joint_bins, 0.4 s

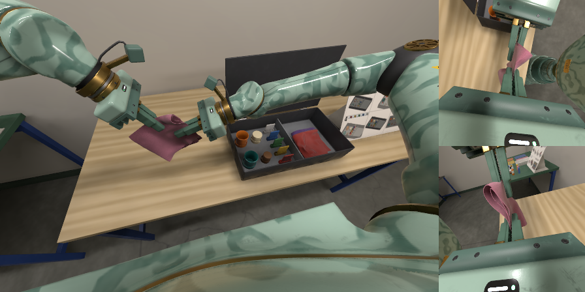R joints 98 41 -111 116 -19 14 -89, 404 27 297, 2 94 -33, 100 -2 0, 3. L joints 108 43 -94 116 -91 76 -42, 404 70 335, -2 -46 -89, -100 3 1, 3. Torso joints 379. Base. Head -14 55. Camera 122 -17 605, 56 -14 -82, -24 -97 0

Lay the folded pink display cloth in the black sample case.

186 104 80 132 130 121 163 0 95 152 141 137 142 88 117 0 128 128 128 128 128 128
